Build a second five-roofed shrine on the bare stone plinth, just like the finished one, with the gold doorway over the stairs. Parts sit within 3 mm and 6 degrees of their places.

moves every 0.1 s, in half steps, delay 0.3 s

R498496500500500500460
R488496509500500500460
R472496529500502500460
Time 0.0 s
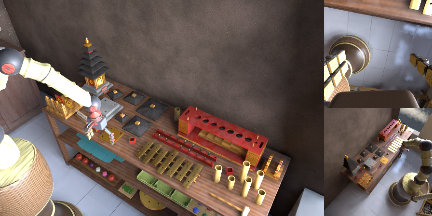C542 R405796513500600500592500462132e337649492

R453496552
R438496571500502500500
R428496580502502500460
R424496584502504500460
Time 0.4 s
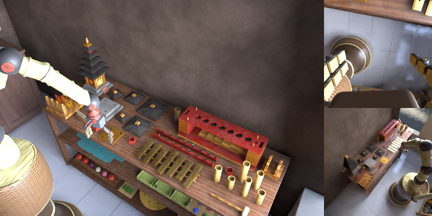C542 R402796517500600500592500461131e336649493

R426496584502504500460
R425496586502504502460
R425496586502504502460
R425494586502504500460
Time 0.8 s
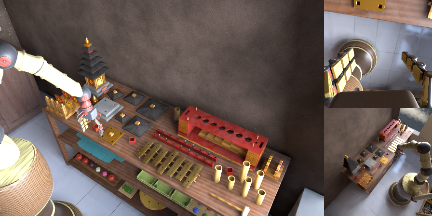C542 R388795534501600499591499459099e329647499

R423496586502504500460
R423496586502506502467
R425496586502506502500
R425496586502504502500
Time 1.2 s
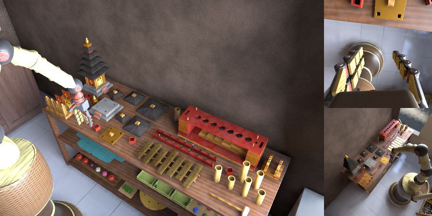C542 R373795552501600499590499456063e322646506

R425496586502504502500
R425494586502504502500
R425494586502506502500
R425496586
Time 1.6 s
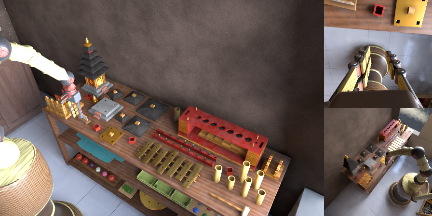C542 R357795570501600499588499453034e315647514

R427496586502504500500
R427496586502504500500
R427496586502506502500
R428496584
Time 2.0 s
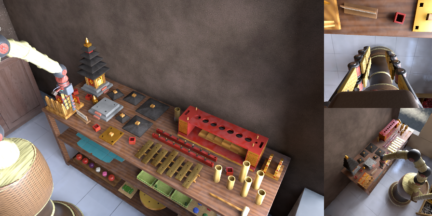C542 R341795588501600499587499450034e309649523

R428496584502504502500
R427496586502504502500
R432496579502504502500
R440496571
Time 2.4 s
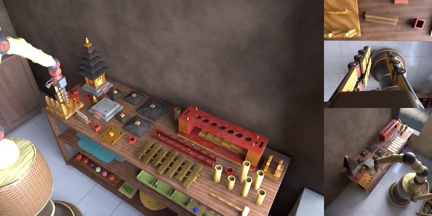C542 R326795606501600499585499447034e303652533

R455496554502502500500
R470496535
R485496515
hold
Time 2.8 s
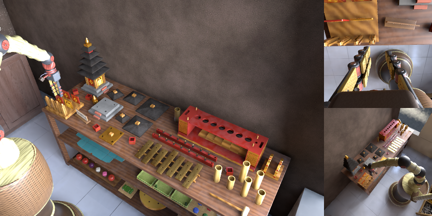C542 R312795622501600499584499445034e298657542

hold
R502496498
hold
hold
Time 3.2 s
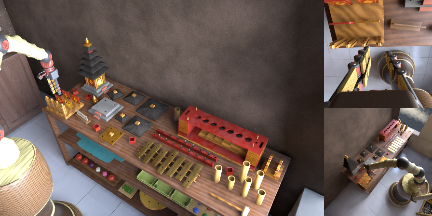C542 R309795626501600499583499445034e296659545

R502494496
hold
hold
hold
R500500498
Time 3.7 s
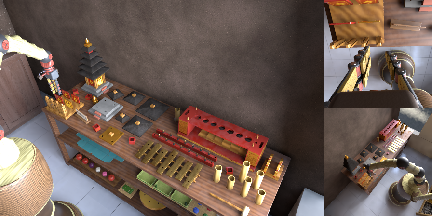C542 R309794626501600499583499445034e296659545

R502520496
R502544494
R502562492
R504566494502498500500
R504556494
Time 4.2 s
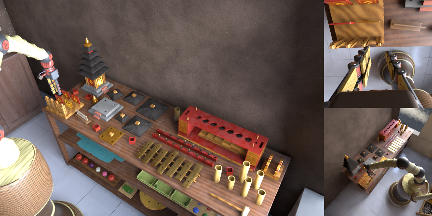C542 R309796626501600500583499445034e296659545

R502538494
R500516496
hold
hold
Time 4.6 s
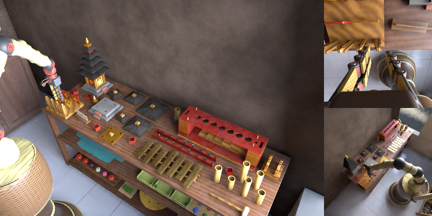C542 R310809625500600500584499445034e297666551

hold
R502526498500498502500
R502556496
R502572496
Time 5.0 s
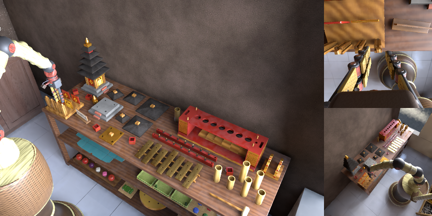C542 R310812625500600500584500445034e297667552

R502564498
R500546496
R500528496
R500510496
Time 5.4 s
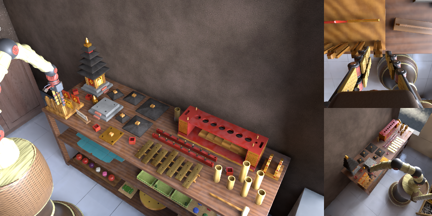C542 R310821625500600500584500446034e299673556

hold
hold
R500496498502500500478
hold
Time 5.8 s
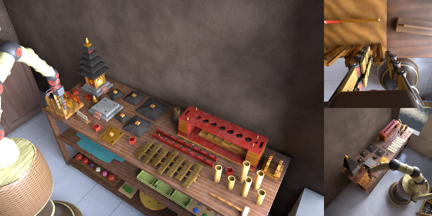C542 R310829625500600500584500446034e299678560

hold
hold
hold
hold
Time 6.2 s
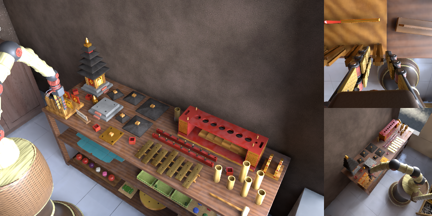C542 R310829625500600501584501446034e299677559

hold
hold
hold
hold
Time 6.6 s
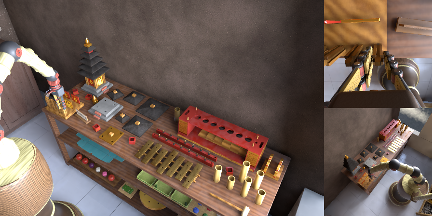C542 R310829625500600501584501446022e299677559

R502492498
R502472498
R502446498
R506416498
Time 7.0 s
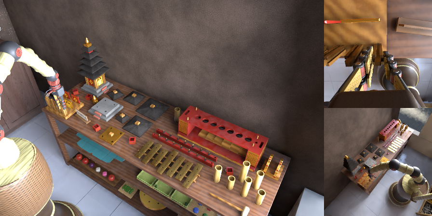C542 R310829625500600500584501446021e299677559

R510398501
R516388503498502500500
R518390503
R518398505498502500500
